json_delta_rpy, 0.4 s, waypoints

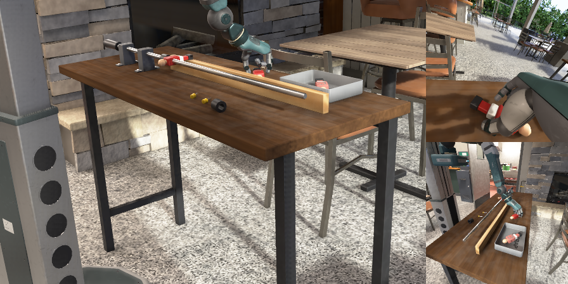R 659 -216 24, 29 25 -92, 65 -76 0, 29, tips 15 16 124, 15 77 126, 6 44 75. Base. Camera -785 -1286 442, 70 62 -34, 65 -76 -6

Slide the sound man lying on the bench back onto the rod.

{"arm": {"position": {"x": 0.6, "y": 0.9, "z": -3.1}, "grip": 0.25, "thumb": {"thumb_x": 0.0, "thumb_y": 6.0, "thumb_z": 0.0}, "index": {"index_x": 0.0, "index_y": -6.0, "index_z": 0.0}, "middle": {"middle_x": 0.0, "middle_y": 0.7, "middle_z": 0.6}}, "base": {"forward": -0.1, "left": 0.0, "turn_left": 0.0}}
